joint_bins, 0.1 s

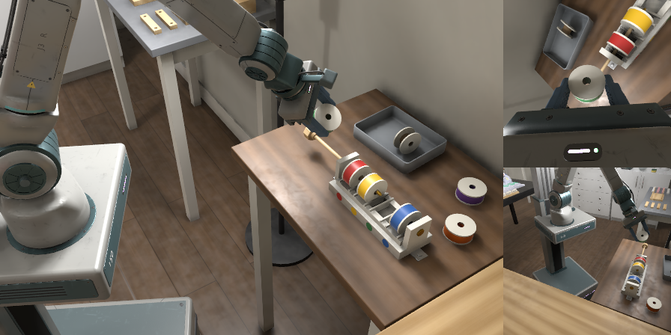R joints -17 20 -4 118 -132 -9 -5, 596 148 937, 54 22 -81, -32 -84 -44, 55. Torso joints 461. Camera 438 -685 1591, 0 73 -68, 100 -5 -4

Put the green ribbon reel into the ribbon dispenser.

132 139 115 104 120 88 154 108 127
